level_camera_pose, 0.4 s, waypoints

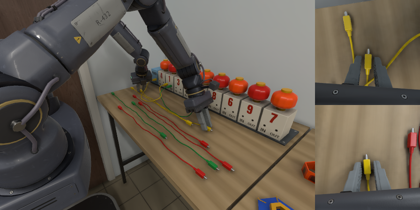R 167 362 512, 29 90 -31, -73 0 -69, 21. L -116 363 913, -15 91 40, 94 0 34, 21. Base. Camera 379, -2 46 89, 100 5 0
R542590378529590469427500431021 L471591478485591540594500534021 B500500500

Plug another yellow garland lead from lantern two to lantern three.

R542591378529591469427500431000 L471591478486590540594499534000
